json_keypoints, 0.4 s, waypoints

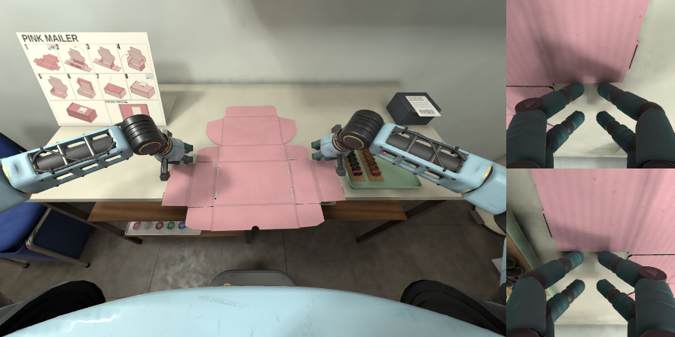R 518 -238 784, 43 1 -90, -2 100 0, 14, tips 19 -15 131, 19 15 131, -19 15 131, -19 -15 131. L 503 240 783, 43 1 -90, -3 100 0, 13, tips 19 15 131, 19 -15 131, -19 -15 131, -19 15 131. Base. Head 0 56. Camera 123 0 1280, 56 0 -83, 0 -100 0
{"right": {"points": [466.4, -239.4, 892.0, 518.2, -255.4, 783.6, 517.4, -221.4, 783.6], "thumb": [18.7, -14.8, 131.3], "index": [18.6, 15.4, 131.2], "middle": [-18.6, 14.6, 131.1], "ring": [-18.6, -14.6, 131.1]}, "left": {"points": [452.2, 239.4, 891.9, 503.0, 257.0, 783.3, 503.9, 223.6, 783.4], "thumb": [18.8, 14.8, 130.8], "index": [18.6, -14.8, 131.1], "middle": [-18.6, -14.6, 130.9], "ring": [-18.6, 14.5, 130.9]}, "base": [0.0, 0.0, 0.000], "head": [-0.001, 0.980]}

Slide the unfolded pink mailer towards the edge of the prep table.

{"right": {"points": [464.5, -217.9, 917.9, 517.1, -234.4, 809.8, 515.9, -198.4, 809.7], "thumb": [18.7, -15.8, 131.3], "index": [18.6, 16.4, 131.7], "middle": [-18.6, 14.8, 131.4], "ring": [-18.6, -14.8, 131.4]}, "left": {"points": [473.6, 247.0, 918.9, 518.2, 256.7, 806.6, 521.4, 222.3, 810.2], "thumb": [18.9, 14.8, 130.9], "index": [18.6, -16.0, 132.0], "middle": [-18.6, -14.9, 131.2], "ring": [-18.6, 14.8, 131.2]}, "base": [0.0, -0.1, 0.000]}
